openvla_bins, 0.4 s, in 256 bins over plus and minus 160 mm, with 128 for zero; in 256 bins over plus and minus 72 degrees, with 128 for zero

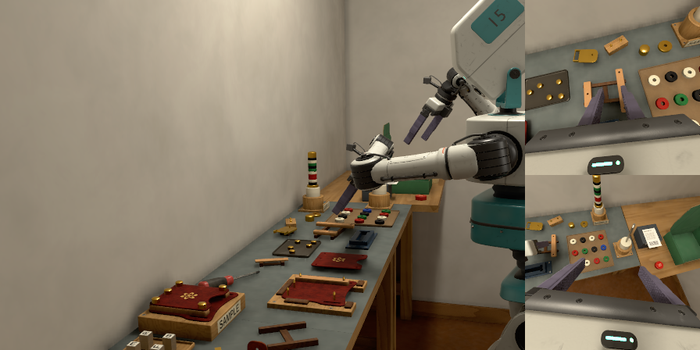R 560 -133 1992, -40 77 51, 66 -14 74, 128. L 257 113 1850, -48 79 37, 42 -16 89, 40. Base. Camera 1338, -4 -99 -16

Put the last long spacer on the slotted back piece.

128 128 128 128 128 128 255 135 128 149 128 128 128 81 128 128 128
